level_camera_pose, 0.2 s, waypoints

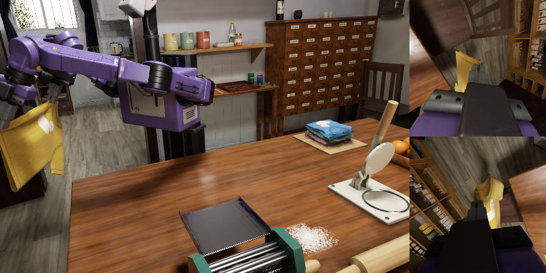R -565 212 1018, -48 88 -1, 88 48 2, 4. L -560 213 734, -47 85 -22, -88 -46 10, 4. Base. Camera 531, -2 35 93, 100 5 0
R359553504452588499588548502004 L360553433453585478412454510004 B500500500

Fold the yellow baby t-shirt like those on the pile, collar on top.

R350553506451587501587549499003 L349553435450584478413452514003
